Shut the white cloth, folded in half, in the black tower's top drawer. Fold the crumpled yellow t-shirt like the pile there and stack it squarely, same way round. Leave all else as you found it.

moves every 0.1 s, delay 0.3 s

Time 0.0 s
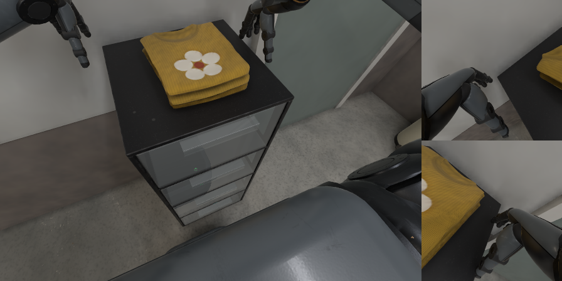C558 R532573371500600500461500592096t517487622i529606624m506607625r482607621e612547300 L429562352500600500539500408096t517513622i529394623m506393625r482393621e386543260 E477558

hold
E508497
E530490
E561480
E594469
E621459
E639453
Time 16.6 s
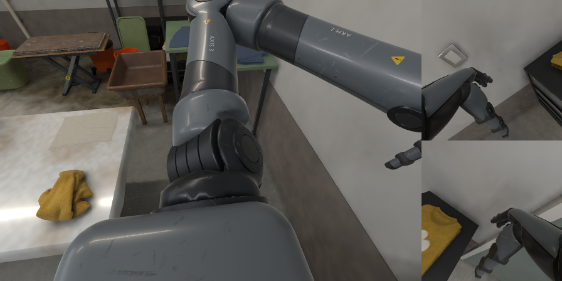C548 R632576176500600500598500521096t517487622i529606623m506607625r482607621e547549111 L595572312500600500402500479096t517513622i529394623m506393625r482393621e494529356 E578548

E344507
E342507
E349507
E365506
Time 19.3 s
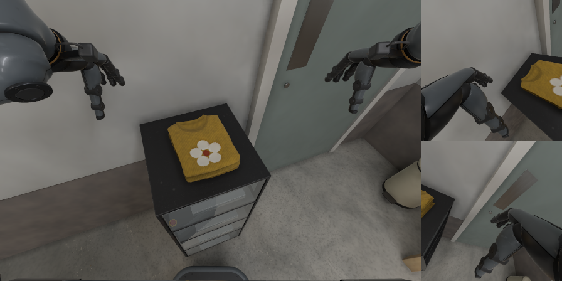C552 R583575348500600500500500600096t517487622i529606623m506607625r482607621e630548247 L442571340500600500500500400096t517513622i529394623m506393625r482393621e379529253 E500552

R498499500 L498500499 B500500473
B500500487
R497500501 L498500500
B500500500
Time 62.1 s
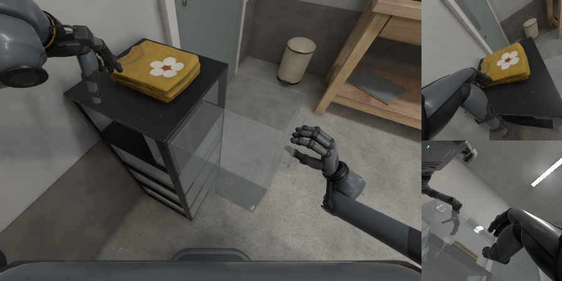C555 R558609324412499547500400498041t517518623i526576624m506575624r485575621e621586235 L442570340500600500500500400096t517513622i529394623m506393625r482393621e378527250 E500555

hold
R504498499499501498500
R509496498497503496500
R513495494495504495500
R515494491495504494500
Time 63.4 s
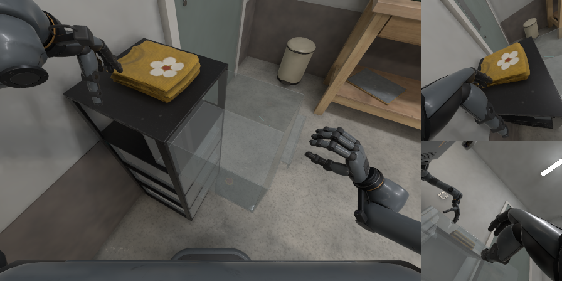C555 R569606318419519555485402511044t517516624i526576624m506577625r485577621e628566226 L442570340500600500500500400096t517513622i529394623m506393625r482393621e378527250 E500555

R500499500
R500496500e500495501 L500496500e500496500
R500489500e500488501 L500489500e500489500
R500482500e500481500 L500482500e500481500
R500477500e500476500 L500476499e500478500
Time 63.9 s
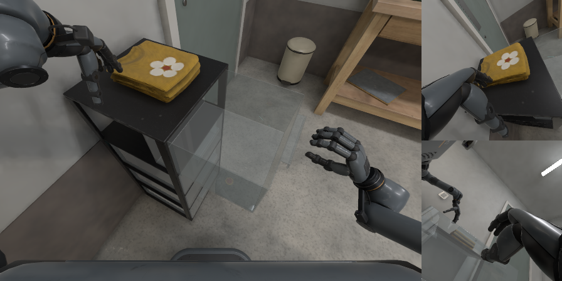C555 R569606318419519555485402511044t517516624i526576624m506577625r485577621e628565226 L442570340500600500500500400096t517513622i529394623m506393625r482393621e378526250 E500555

R500472500e501473499 L500472499e500477500
R500474500e501474499 L499474500e500477500
R500477500e500477500 L499477501e500477500
R500477500e500477500 L500478500e500477500
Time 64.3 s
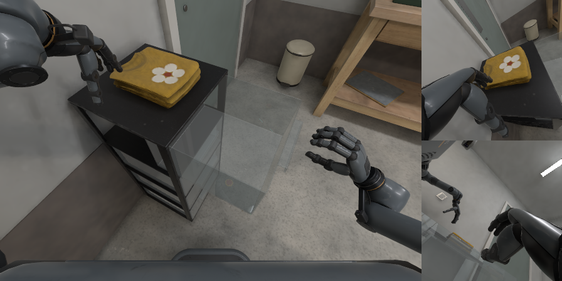C555 R569605318419519555485402511044t517516624i526576624m506577625r485577621e628564226 L442569340500600500500500400096t517513622i529394623m506393625r482393621e378526250 E500555

R500477500e500477499 L501477500e500478500
R500479499e500479499 L500479500e500479500
R500481500e500481500 L500481500e500480500
R500485500e499484500 L500485500e500481499
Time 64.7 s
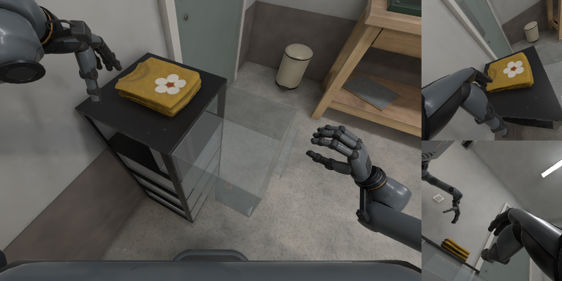C555 R569604318419519555484402511044t517516624i526577624m506577625r485577621e628563226 L442569340500600500500500400096t517513622i529394623m506393625r482393621e378526250 E500555

R500492500e499491500 L500491500e500486499
hold
hold
L500500500
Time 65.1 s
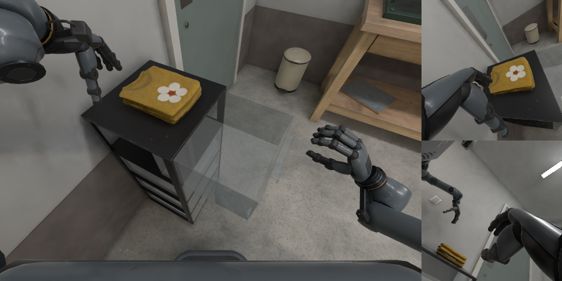C555 R569605318419519555484402511044t517516624i526577624m506577625r485577621e628565226 L442569340500600500500500400096t517513622i529394623m506393625r482393621e378526250 E500555

hold
hold
R500499501
R498499503499500499500
R496500508497501498500
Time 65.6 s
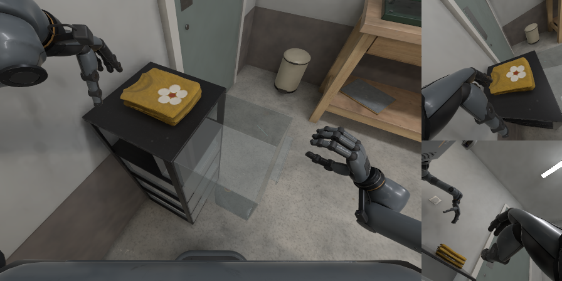C555 R569606318419519555485402511044t517516624i526577624m506577625r485577621e628566226 L442570340500600500500500400096t517513622i529394623m506393625r482393621e378526250 E500555

R494499513496501498500
R493499518494501497500
R491499522492501495500
R489498526491502494500
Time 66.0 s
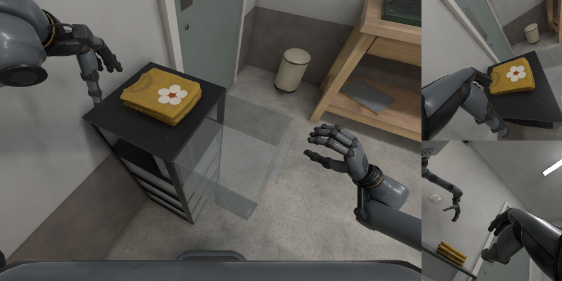C555 R567606321420522555483403514044t517516624i526577624m506577625r485577621e628566228 L442570340500600500500500400096t517513622i529394623m506393625r482393621e378526250 E500555

R488498529489503494500
R487497531488503493500
R486496532487504492500
R486495532485505492500e500499513
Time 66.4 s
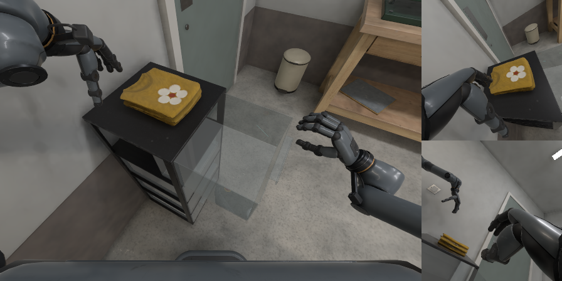C555 R563606333423536553476407528044t517516624i526577624m506577625r485577621e629565232 L442570340500600500500500400096t517513622i529394623m506393625r482393621e378526250 E500555

R487493531484506491500e500498513
R488492529484507491500
R488491527484507491500
R490490524483508490500
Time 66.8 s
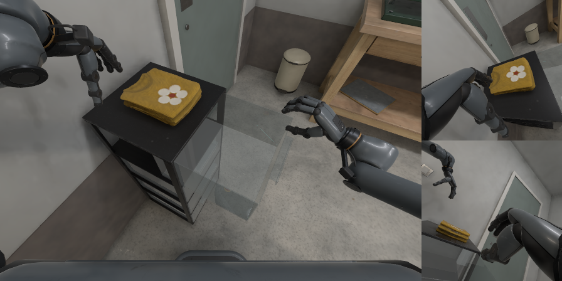C555 R557605346432556547467419549044t517516624i526577624m506577625r485577621e629565238 L442570340500600500500500400096t517513622i529394623m506393625r482393621e378526250 E500555

R492489520483510490500
R494487515484511490500
R496486510484511490500
R498485506485511489500
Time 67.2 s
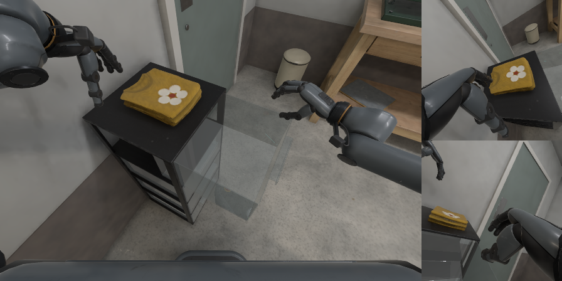C555 R553602357446576538464439571044t517516624i526577624m506577625r485577621e629562245 L442570340500600500500500400096t517513622i529394623m506393625r482393621e378526250 E500555

R501486503486512489500e499493513
R503485499488513490500
R504485496489512490500
R506485494490512490500e499489511
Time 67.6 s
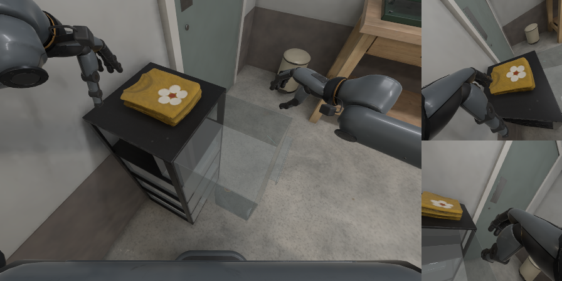C555 R553597359465590526470463588044t517516624i526577624m506577625r485577621e629558252 L442570340500600500500500400096t517513622i529394623m506393625r482393621e378526250 E500555

R508485492491512490500e499492509
R508485490493511491500e498493509
R508486490494510491500e499492507
R508488491495509492500e498494508
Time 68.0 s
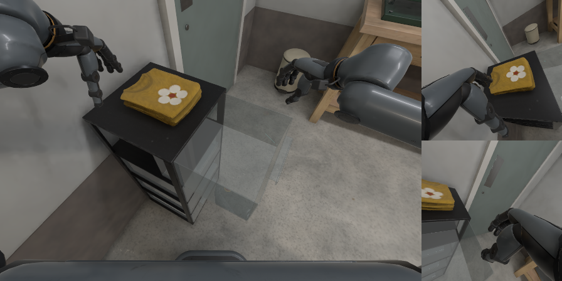C555 R556590357482597517484481597044t517516624i526577624m506577625r485577621e628554256 L442570340500600500500500400096t517513622i529394623m506393625r482393621e378526250 E500555

R507489492496508494500e499496505 Le500499501
R506491493497506495500e499495505
R505494494498504496500e500496503
R503495497499503498500e500497503
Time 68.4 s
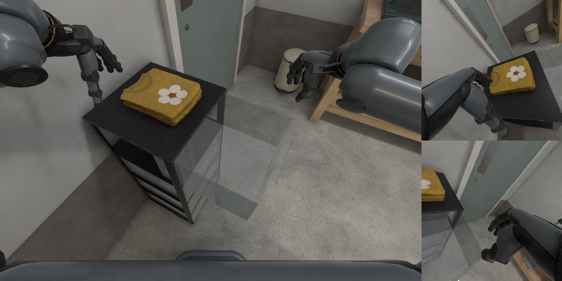C555 R560585353495599511496489599044t517516624i526577624m506577625r485577621e628552258 L442571340500600500500500400096t517513622i529394623m506393625r482393621e378527250 E500555

R501498498e500499502
Re500501501
R500500500
hold
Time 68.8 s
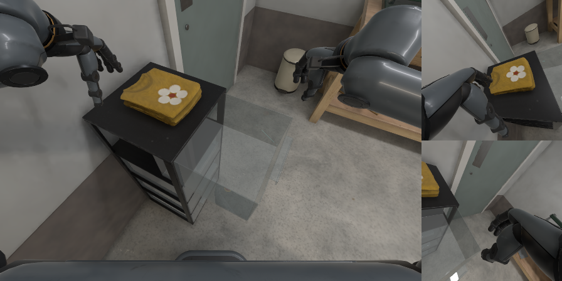C555 R562583351500600509500491600044t517516624i526577624m506577625r485577621e628550259 L442570340500600500500500400096t517513622i529394623m506393625r482393621e378527250 E500555

hold
B499500496
B497500486
B493500471
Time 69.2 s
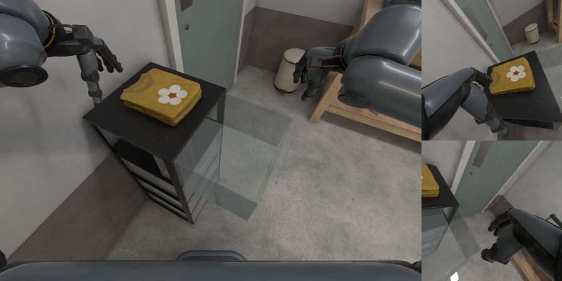C555 R562583351500600509500491600044t517516624i526577624m506577625r485577621e628550259 L442570340500600500500500400096t517513622i529394623m506393625r482393621e378527250 E500555

R502500499 B489500456
R503499498500500500500 L503499499 B487501444
B485501435
R501500499 B483501430
